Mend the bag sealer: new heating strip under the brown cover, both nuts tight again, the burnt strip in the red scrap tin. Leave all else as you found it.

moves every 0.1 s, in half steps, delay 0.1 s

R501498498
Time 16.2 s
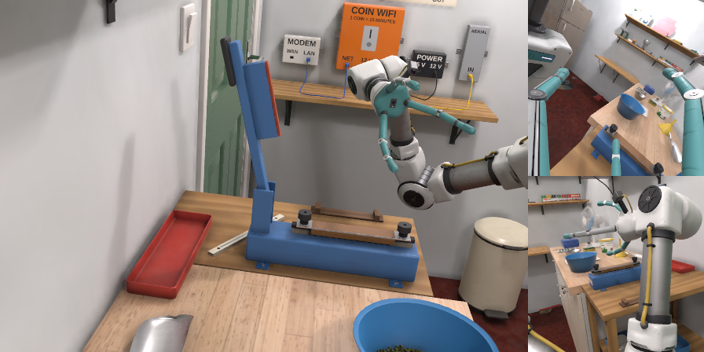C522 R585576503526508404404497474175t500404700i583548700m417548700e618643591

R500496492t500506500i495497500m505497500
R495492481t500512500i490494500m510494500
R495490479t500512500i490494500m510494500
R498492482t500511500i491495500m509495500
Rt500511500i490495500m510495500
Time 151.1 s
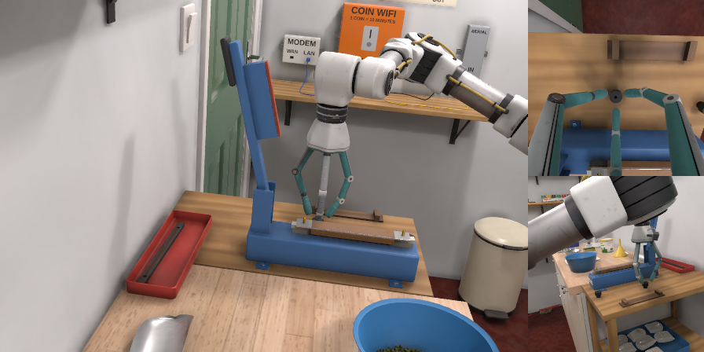C522 R540627506500600500581500442033t500477700i520511699m480512700e597555578

R501522498
R501512498
hold
hold
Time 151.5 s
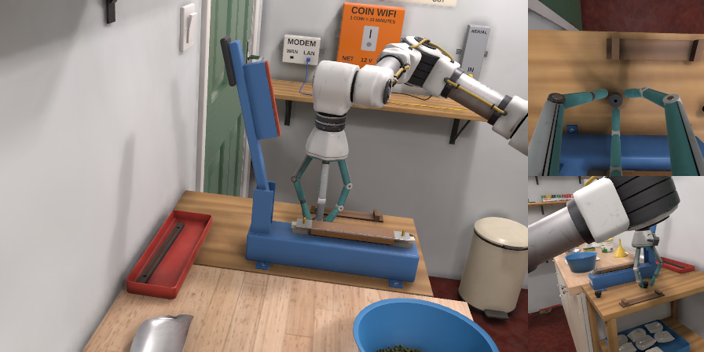C522 R540631506501600500581499442033t500477700i520511699m480512700e596557579

Rt500503500i498499500m503499500
Rt500505500i496498500m505497500
R501500498t500505500
Rt500504500i496498500m504498500
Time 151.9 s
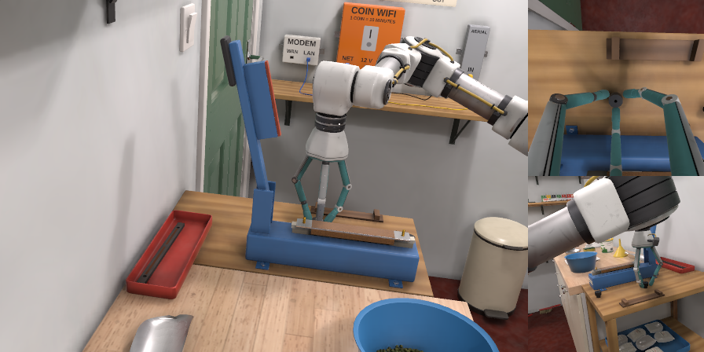C522 R540631506500600500581499442025t500481700i517510699m484509700e596558579

Rt500505498i495497498m506497498
Rt500502500i498499500m502499500
Rt500503499i496498499m504497499
Rt500507498i491495497m509494497
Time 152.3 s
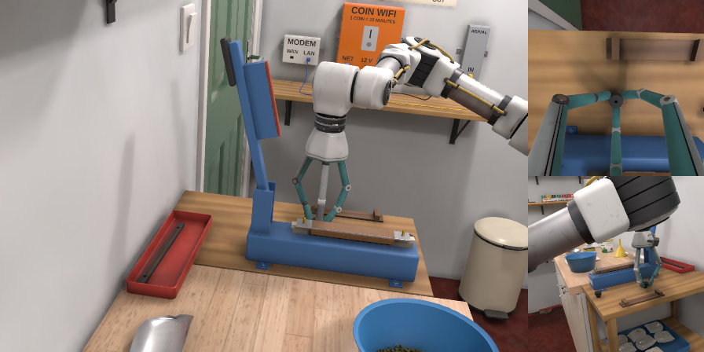C522 R540631506500600500581499442022t500483699i515509699m485509700e596558579

Rt500510497i488493496m513492495
hold
Ri489493496
hold
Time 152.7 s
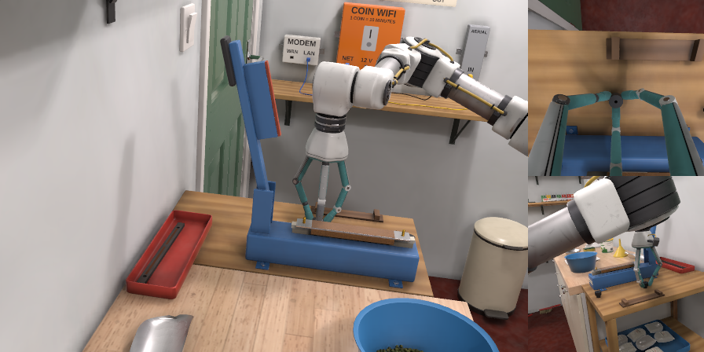C522 R540631506500600500581499442019t500484699i514509699m486508699e596558579

Rm511493496
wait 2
R501486498
R501468498500494500500
R501432498500468500500e506476492
R498400492500438500500e505470485
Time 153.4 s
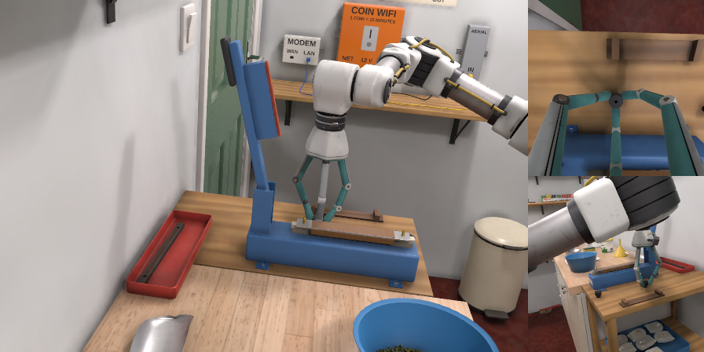C522 R540630506501600500582499442019t500484699i514509699m486508699e596557579

R491388469500414502500e490470457
R480398439500404500500e474480432
R468428407502410500500e459490403
R461456386502422500500e451504386
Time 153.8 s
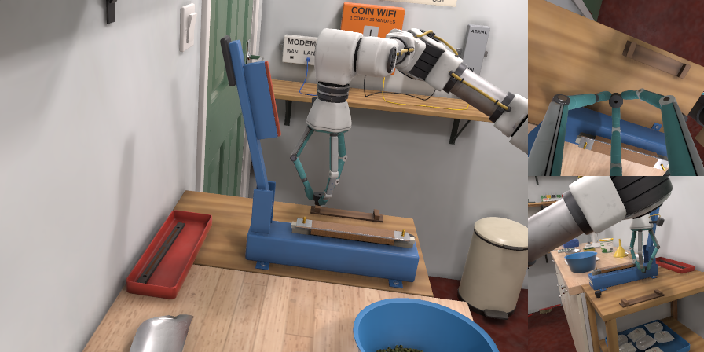C522 R538614503500600500598500478019t500484699i514509699m486508699e596552574

R460478382500436500500e454508383
R464488387500448500500
R474494407500464502500
R483498428
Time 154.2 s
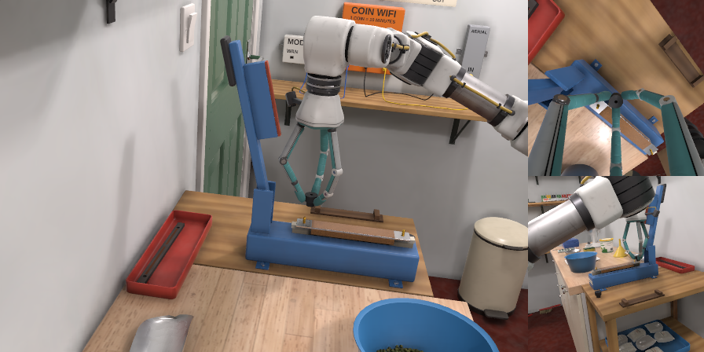C522 R531608483501600500598499521019t500484699i514509699m486508699e588553551

R494500456
R499500478
hold
R501498496498500500500
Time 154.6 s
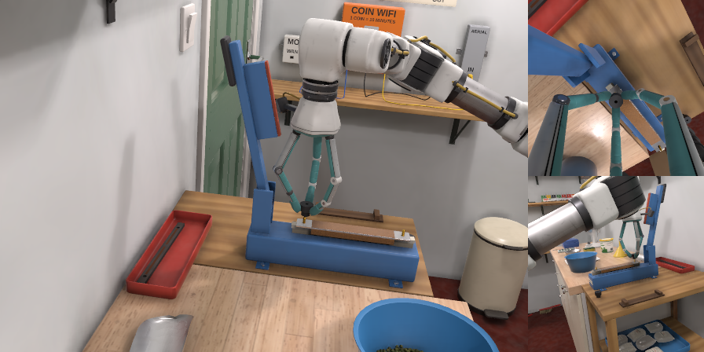C522 R530609476500600501597499526019t500484699i514509699m486508699e586553546

hold
hold
R500502500
R500504500
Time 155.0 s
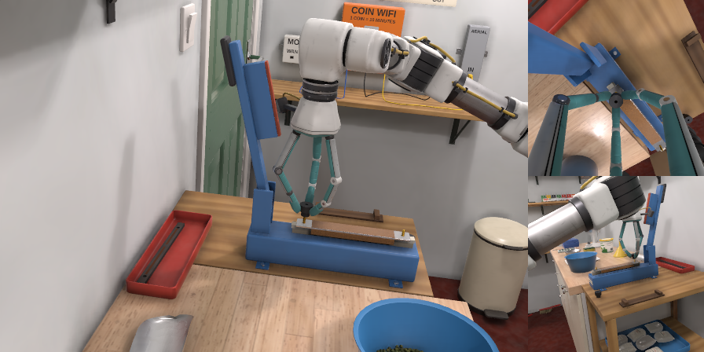C522 R530609476500600500596500526019t500484699i514509699m486508699e586553547

R500508500
R501510498
R501512498
R501512498500508500500
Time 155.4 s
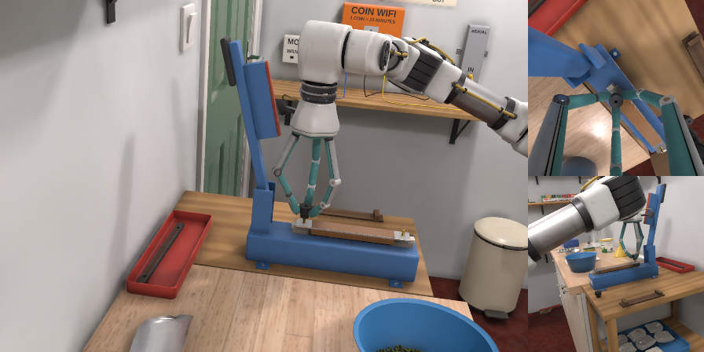C522 R529610476500600500597500526019t500484699i514509699m486508699e586554547

R501510498500548500500e502496501
R501508498500594500500e508482500
R501504498500630500500t500508498i490493496e512472497
R501502498500646500500t500507498m509491496
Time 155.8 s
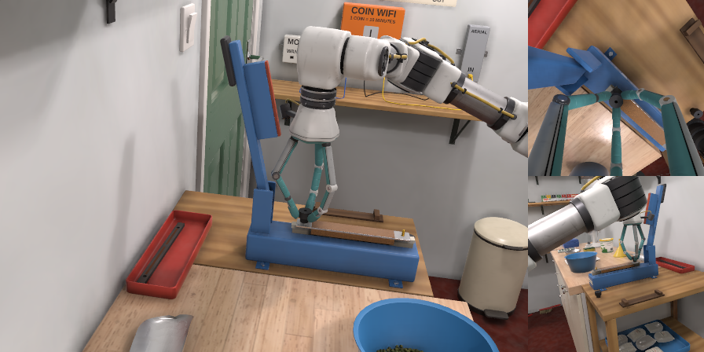C522 R529612476500600500600500506019t500485699i514508699m487509699e586553547

R501502498500654500500i490494497e512466491
R501500498500656500500t500507498i490495497
R501500498502656500500e515466484
R500500498501656498500e516466480
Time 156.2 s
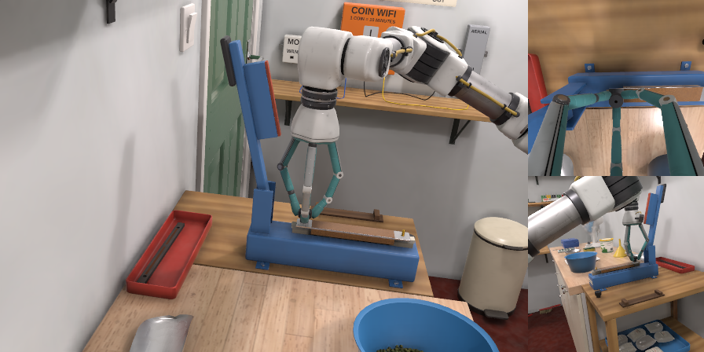C522 R529612476500600499572500430019t500484699i515508699m487508699e589548546

R500500498500656498500i489494496
R501500498500656500500e517462477
R501500498500656500500e522460479
R501500498500656500500t500509497i488494496m509491496
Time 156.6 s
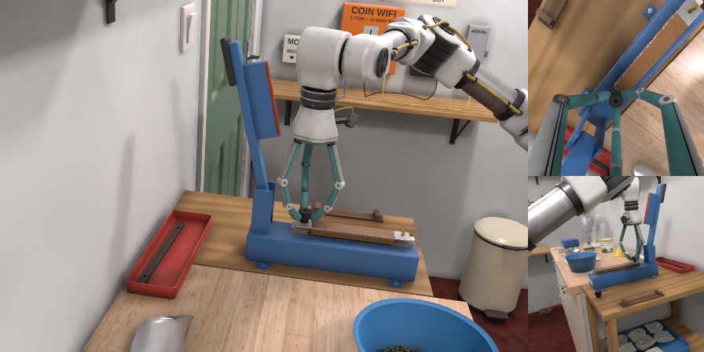C522 R529612476500600500493500400019t500484699i515508699m487508699e592541544

R502500500500656500500e522460470
R502500500500656500500m509491496
R501500498500656500500t500508498i489495497m508491497e526460461
R501500498500656500500t500509498i488494496m509490496e519472469
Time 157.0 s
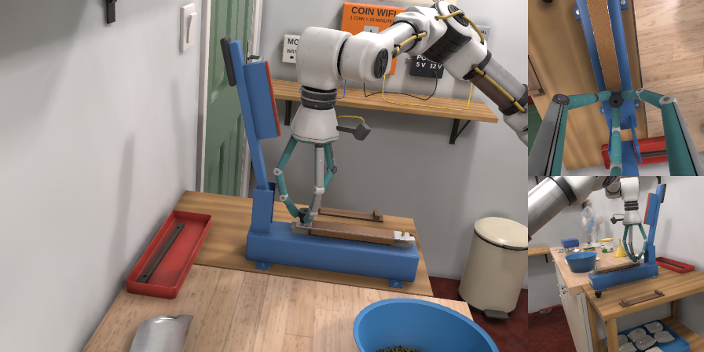C522 R529612476500600500414500450019t500484699i514508699m487508699e597532538

R502500500500656500500e511482475
R501500498500656500500t500509497e501496487
R502500500500656500500i489494496m510491496e497502495
R501500498500656500500e495504495
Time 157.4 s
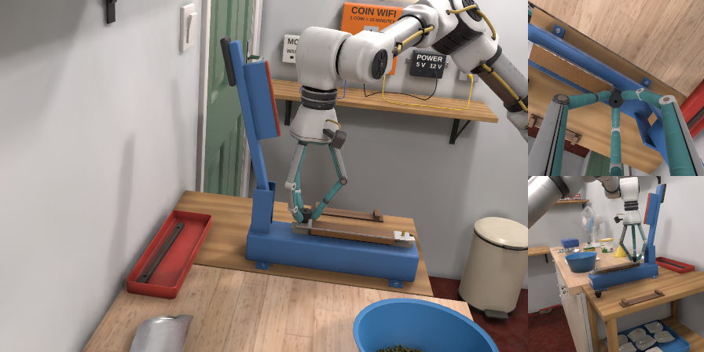C522 R529612476500600500403500523019t500484699i514508699m486507699e599530536

R501500498500656500500e496502493
R501500498500648500500e493506497
R501500498500608500500
R501500498500562500500t500508498i491495497m508492496
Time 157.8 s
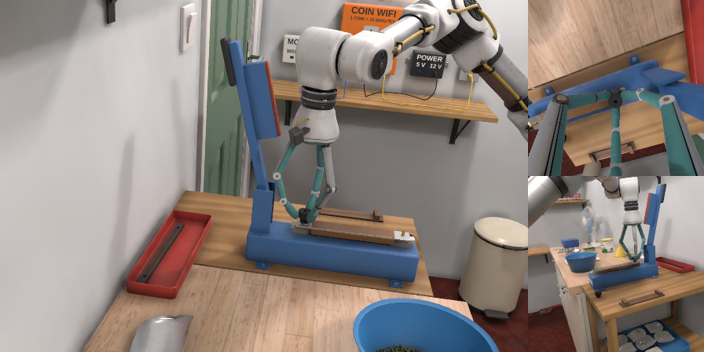C522 R529612476500600500462500592019t500484699i514508699m486507699e600529535

Ri490495497m509491496
Rt500509498i490494497m510491496
Rt500510497
hold
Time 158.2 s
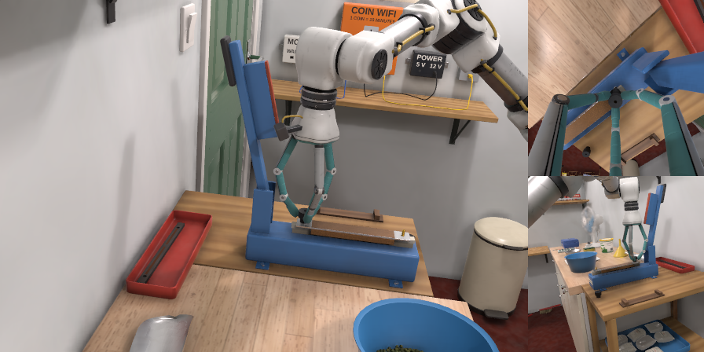C522 R529612476500600500479500598019t500484699i514508699m486507699e600529535

R501500498500498500500t500505498i495497498m505496498
R501498498500496500500t500499500i499500500m500499500
R501496498500470500500i501501500m499500500
R501496496500428500500t500498500i501501500m499501500
R501498498500388500500t500498500i502501500m498501500
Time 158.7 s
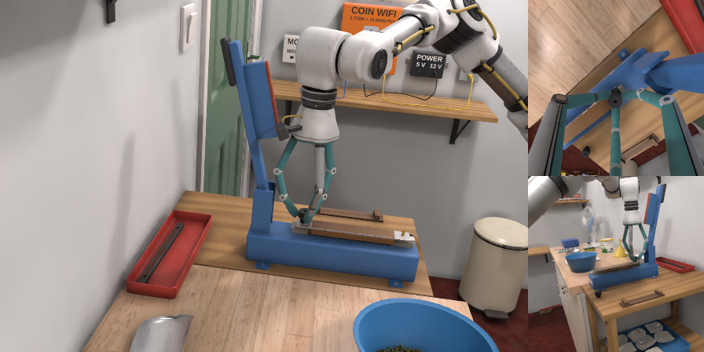C522 R529612476500600500476500597022t500482699i515509699m485508699e599530536

R501498498500366500500t500498500e470544530
R501498498500358500500
R501498498500356500500i501500500m499501500e473546525
R503498497500354500500
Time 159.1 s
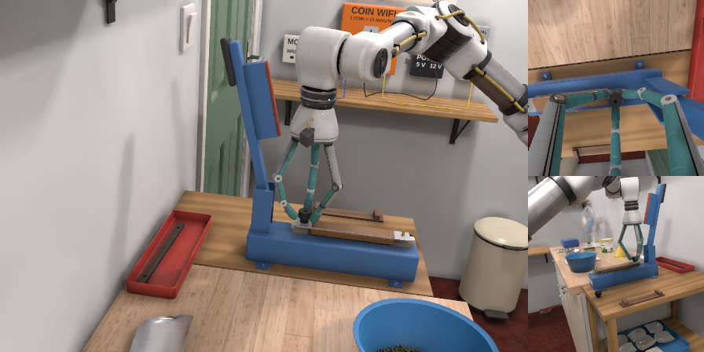C522 R529612476500600500415500553026t500480699i517510699m483509699e594537542

R501498498500354500500t500499500i501501500m499501500e476546520
R501498498500354502500
R501498498500354502500e478540513
R501500498500354500500
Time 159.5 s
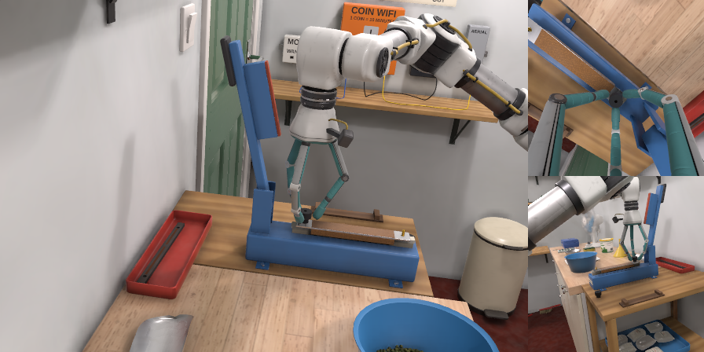C522 R529612476500600500401500485028t500479699i517510699m482510699e592542544

R501498498500354500500e479538509
R501500498500354500500
R501498498500354500500e483540508
R501498498500354500500
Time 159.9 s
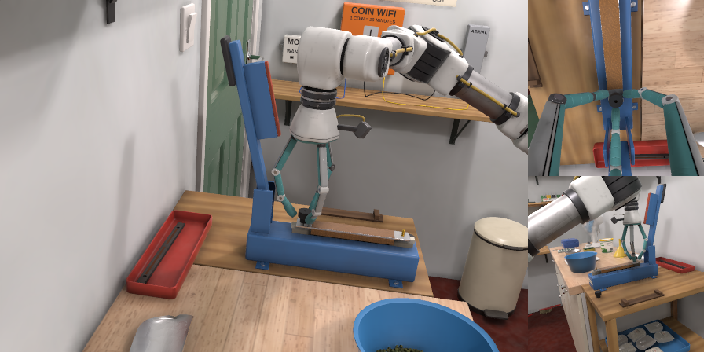C522 R529612476500600500443500418028t500479699i518511699m482510699e589548547

R501498498500354500500e484538502
R501498498500354500500
R501498498500354502500e488530501
R501500498500352502500
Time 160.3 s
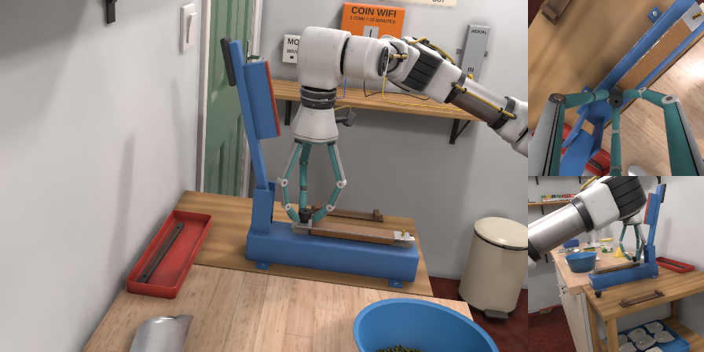C522 R529612476500600499520499402028t500479699i518511699m482510699e586554547

R501498498500352502500e490528500
R501498498500354500500t500504500i496497500m504498500
R501498498500354500500e496516499
R501498498500376500500t500504500m504498500e502498500
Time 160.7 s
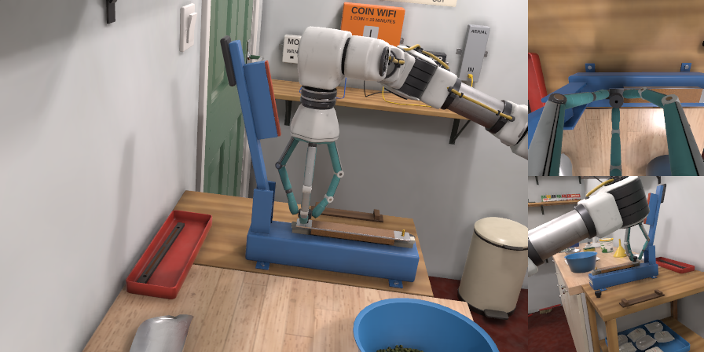C522 R529612476500600500585500448027t500480699i517510699m483510699e584559548

R501500498500416502500t500504500i501500500m504498500
R501498498500482502500t500502499i496497498m505498498
R501498498500554500500t500506497i490494496m511496496e506486501
R502498500500610500500t500505498i490494497m510497497
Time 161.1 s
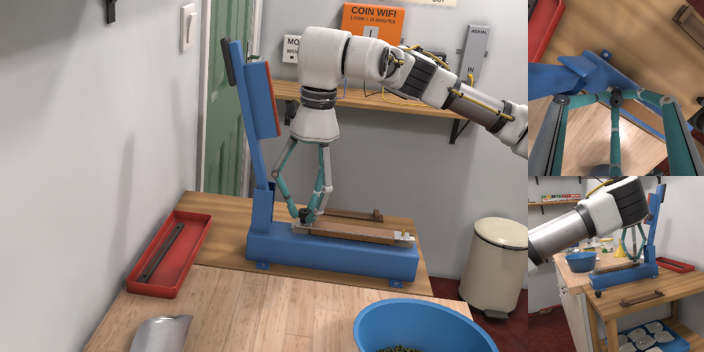C522 R529612476500600499600500498021t500484699i515509699m485507700e585558548

R502498500500640500500i490496497m508497497e509472496
R502498500502650500500
R502498500500654500500e513466493
R501498498500656500500m508496497
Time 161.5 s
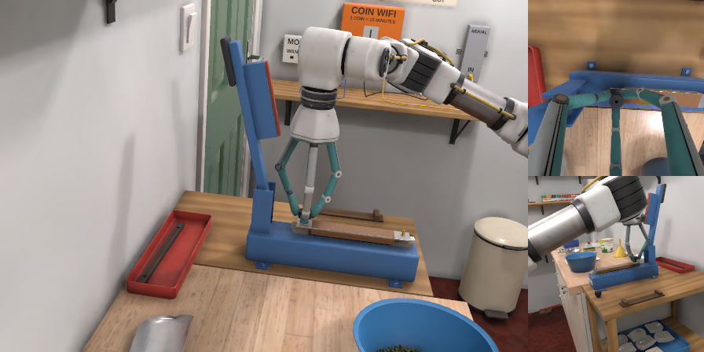C522 R529612476500600500570500429019t500484699i515508699m486508699e587553547

R503496497500656500500e514464489
R503498497500656498500
R501498498500656498500
R501498498500656500500
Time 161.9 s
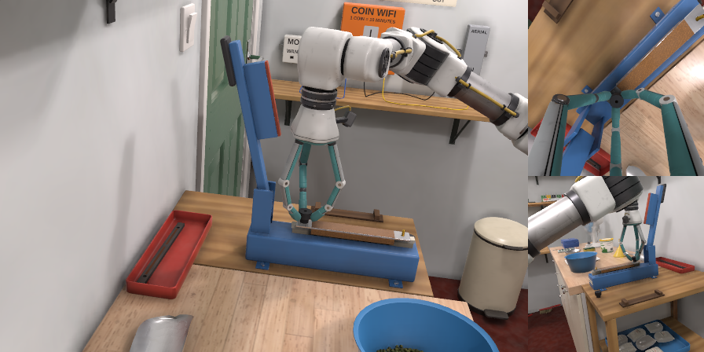C522 R529612476500600500502500400019t500484699i515508699m486508699e589548546

R501498498500656500500e515468486
R501498496500656500500
R501498496500656500500i490498497
R501498496500656500500e519464477
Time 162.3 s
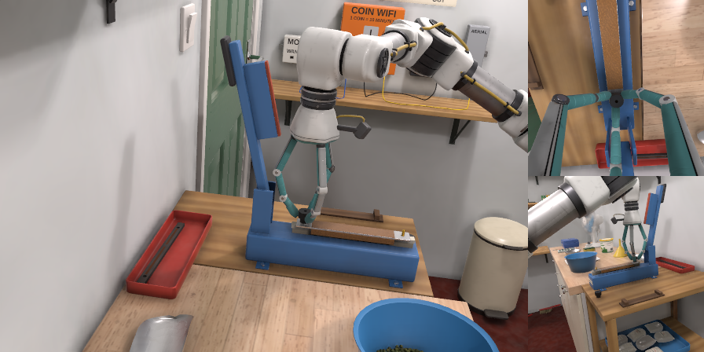C522 R529612476500600500425500434019t500484699i515508699m486507699e591543545

R501498496500656500500
R501498498500656500500t500506498i489497497m509497497e524458470
R501498498500656500500t500505499i490498498m508497498
R500496498500656500500t500506498i489497497m510497497e526460463
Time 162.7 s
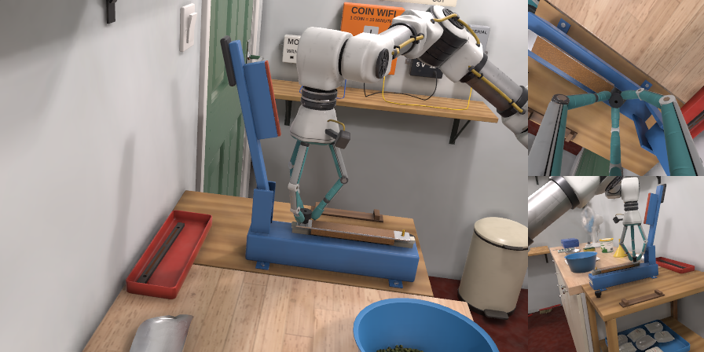C522 R530612476500600500403500525019t500484699i514508699m486507699e596534540

R500498498500656500500t500507498i488496496m511496497
R500498498500658500500t500504499i491497497m509497498e513480475
R500498498500658500500t500505499i490496497m510496497
R500498500500630500500t500506498i489496496m512496496
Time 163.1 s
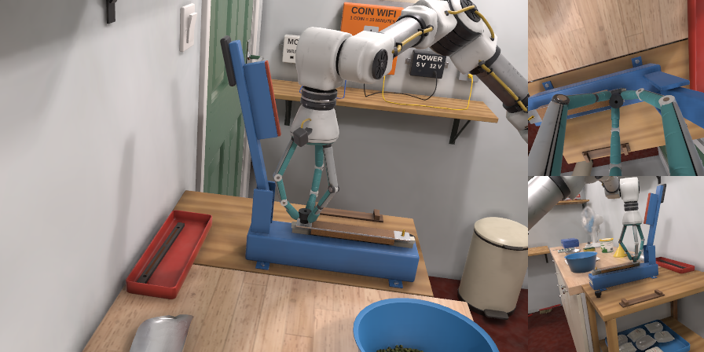C522 R530612476500600499456500590019t500484699i514508699m485507699e600529535

R500498498500584500500t500506498i490497497m511497497
Rt500505498i491497497m509497497
Ri490497497m511497497
Rt500506498i489496496m512496496
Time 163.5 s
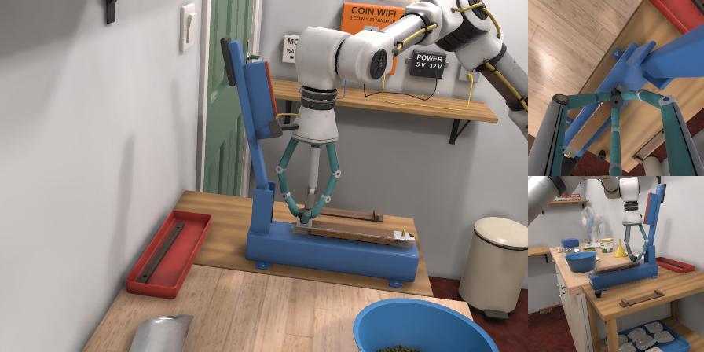C522 R529612476500600499501501600019t500484699i514508699m485507699e601528533

Rt500507498i488495496m514495496
R502498500t500505499i491496497m510496497
R502498500502496500500t500502499i497499499m503499499
R502498500502486500500t500499500i501500500m499500500
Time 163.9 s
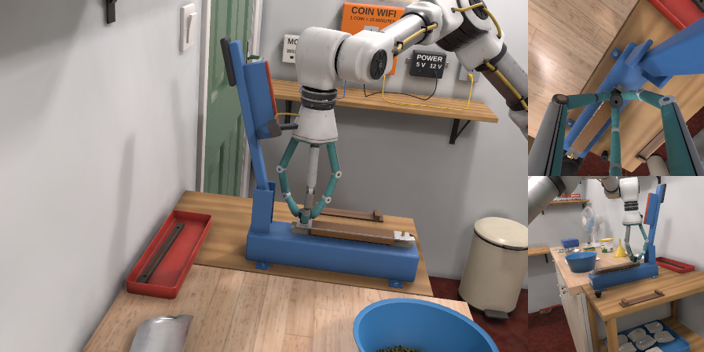C522 R529612476500600499503501600019t500484699i514508699m485507699e601528533

R501498498500446500500t500499500i501501500m499501500
R501498498500402500500t500498500i502501500m499502500
R502498500500370500500i501501500m499502500e467544536
R502498500500354500500t500499500
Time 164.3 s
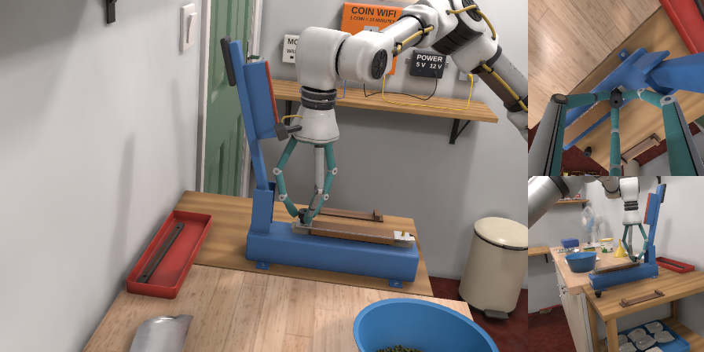C522 R529612476500600500471500596024t500482699i516510699m483508699e599530536

R501498498500348502500i501501500m499501500e471546533
R501498498498346500500
R501498498500346500500t500499500i501500500e475546524
R501498498500346500500t500498501i501500500
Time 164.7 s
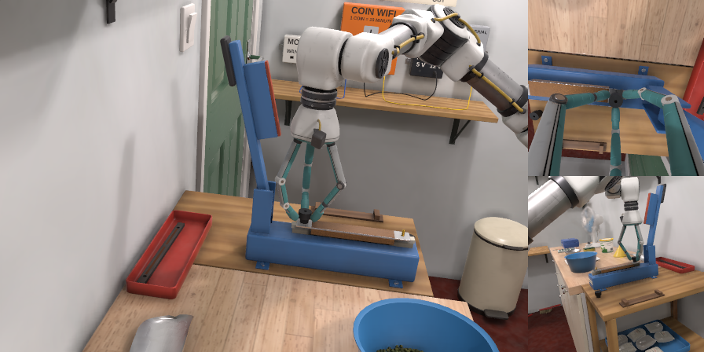C522 R529612476500600500409500542026t500481699i517510699m482510699e595537542

R501498498500346500500m500501500e477544516
R501498498500346500500
R501498498500346500500e480542511
R501500498500346500500
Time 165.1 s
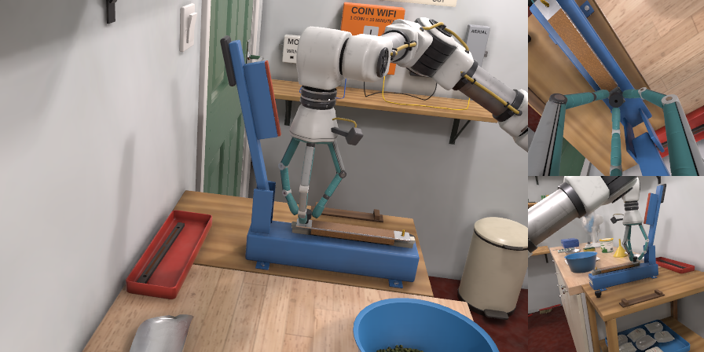C522 R529612476500600500409500459028t500479700i518510699m482510700e591544545

R501500498500346502500
R501500498500346500500e481542505
R501498498500346500500
R501498498500346500500e486534501
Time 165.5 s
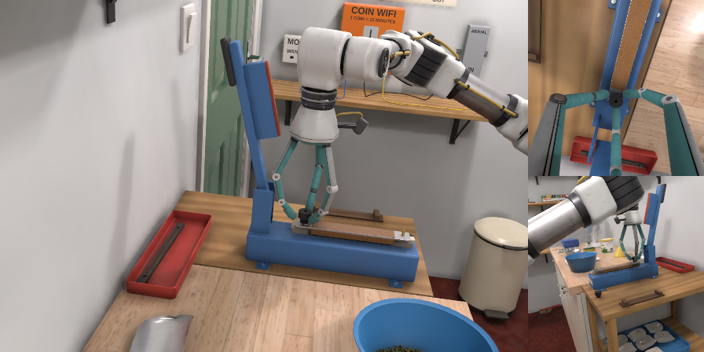C522 R529612476500600500471500404028t500479700i518510699m482510700e588550547

R503498497500346502500
R503498497500346502500
R501498498500346502500e488534503
R500498498500346500500t500503500i498499500m502498500
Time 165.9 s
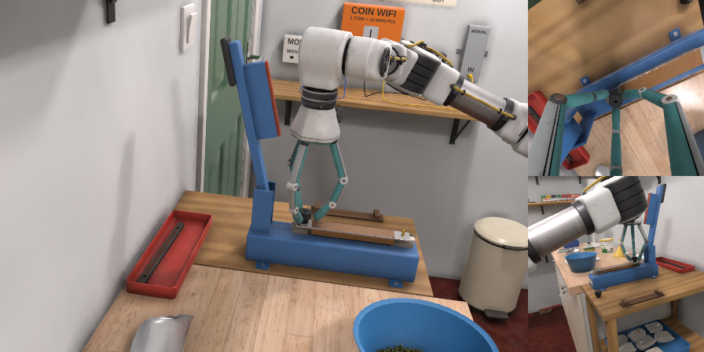C522 R530612476500600500554500416028t500479700i518510699m482510700e586556548

R501498498500346500500t500505500i496498500m504497500e489528496
R501498498500354500500t500505500i496498500m504497500e497508497
R501498498500390502500t500504500i500499500m504498500e501494498
R501498498500442502500t500504498i496497498m505498498
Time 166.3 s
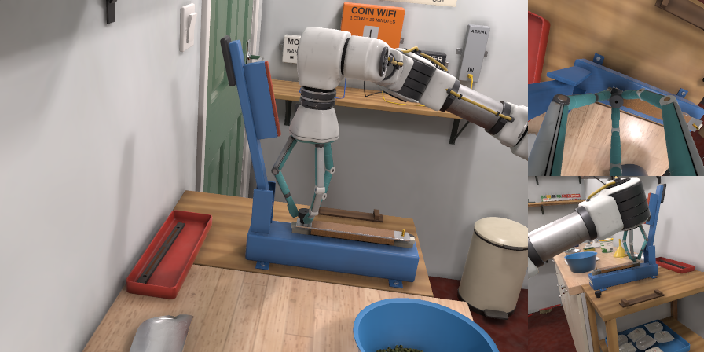C522 R529612476500600499599500483022t500483700i515509700m484508700e584560548

R503498497500518500500t500507497i491494497m511496496
R502500500500584500500t500506497i492495497m510498496e506482499
R502498500500628500500t500505498m509498497
R504498499502646500500t500505498i491496497e511470495
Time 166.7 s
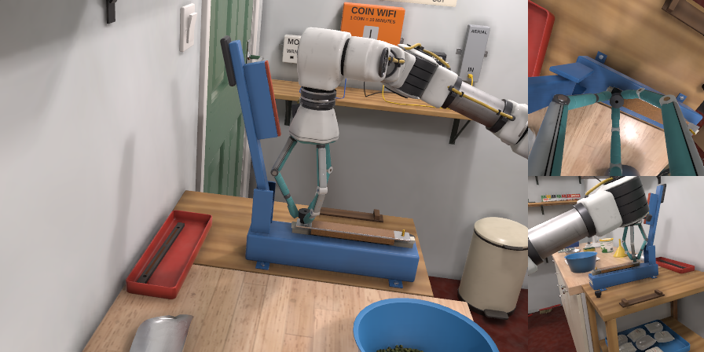C522 R529612476500600499596500473019t500485699i515508699m486508699e585557548

R504498499500652500500t500507498i490496497m509496497
R503496497500654500500t500506499i491497498m508497498e512466489
R503498497500656500500i490496497m510496497
R503498497500656498500i491497497m508497497e513464487
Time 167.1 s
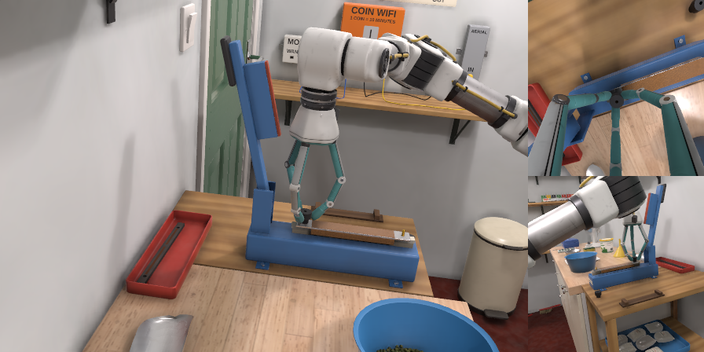C522 R529612476500600500544500410019t500485699i515508699m486507699e587552547

R503498497500656498500i490496497m510496497
R501498498500656500500i491497497m508497497
R501498496500656500500t500505498
R501498496500656500500
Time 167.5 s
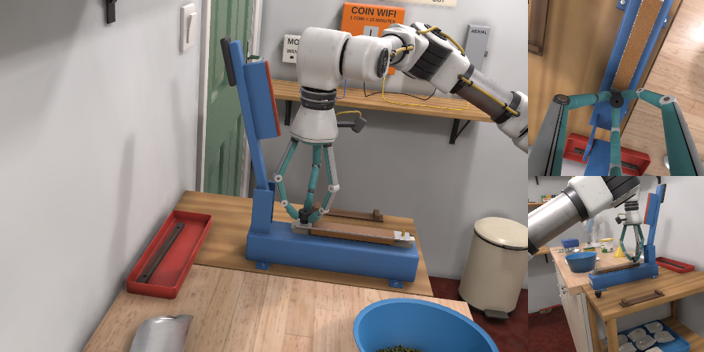C522 R529612476500600500460500408019t500485699i515508699m486507699e590546546

R501498496500656500500m507498498e516466480
R501498496500656500500t500507498i490497497m509497497
R501496496500658500500t500506498i491498497m508498497e521460475
R501498496500658500500t500507498i490497497m509497497
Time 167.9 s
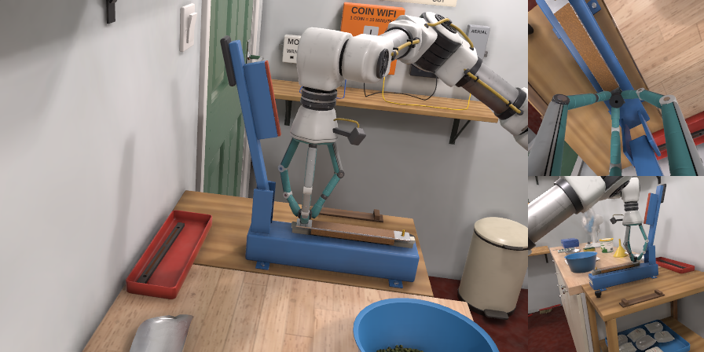C522 R530612476500600500402500482019t500484699i514508699m486507699e593539543

R500498498500656500500t500508498i489496497m511496497e524460470
R500498498500656500500i488496496m512496496
R500496498500656500500e526460461
R500498498500656500500
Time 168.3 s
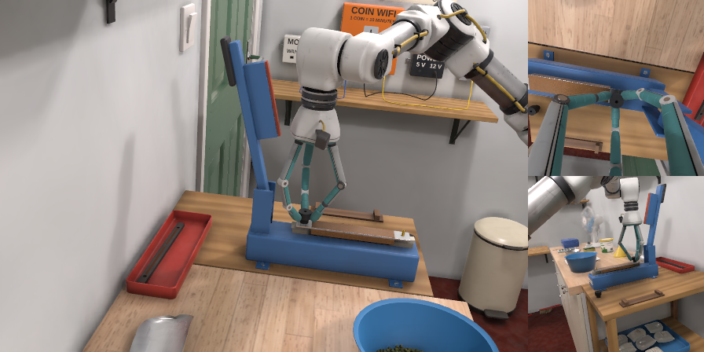C522 R530612476500600500416500554019t500485699i514508699m486507699e596534539

R500496498500656500500e508486480
R500496498502648500500
R500498500500608500500
R500498500500562500500t500507498i490496497m511497497
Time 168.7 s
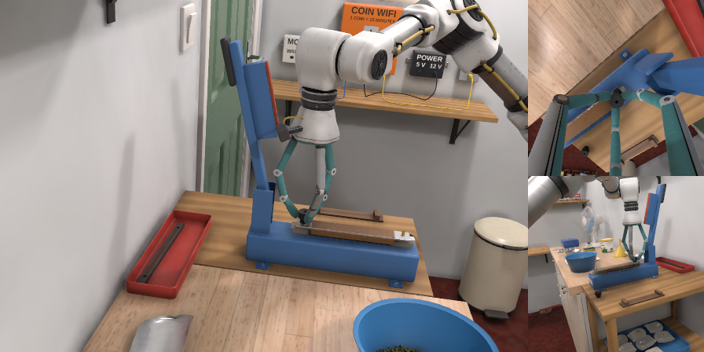C522 R530612476501600499485501599019t500485699i514509699m486507699e600530535

Ri488495496m512496496
Rt500506498i490496497m510497497
Rt500507498i489495496m512496496
Rt500508498i488495496
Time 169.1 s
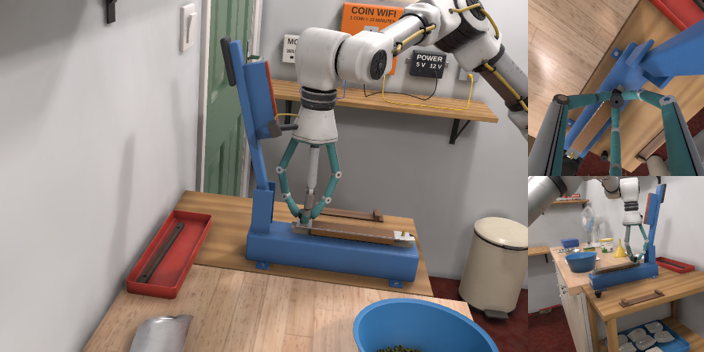C522 R530612476500600499503501600019t500485699i514509699m486507699e600529534

Rt500504499i494497498m506498498
R500498500502496501500t500499500i500500501m500500501
R500498500502468501500i501501500m499501500
R502498500500424502500t500499500i501501500m499501500
R502498500500382500500t500498499i502501499m499502499e473538533
